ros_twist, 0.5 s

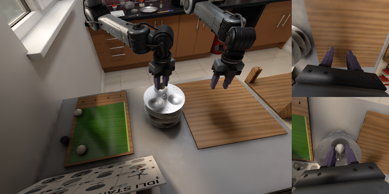R 312 -10 163, -1 0 -100, -32 95 0, 32. L 369 238 151, 0 1 -100, 24 97 0, 42. Base. Camera 755 -148 587, -67 10 -74, 20 98 -5

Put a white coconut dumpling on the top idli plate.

right_twist: {linear: {x: 0.000, y: 0.000, z: -0.026}, angular: {x: 0.01, y: -0.01, z: 0.00}}
right_gripper: {position: 0.047}
left_twist: {linear: {x: 0.000, y: 0.000, z: 0.000}, angular: {x: 0.00, y: 0.00, z: 0.00}}
left_gripper: {position: 0.042}
cmd_vel: {linear: {x: 0.000, y: 0.000}, angular: {z: 0.000}}
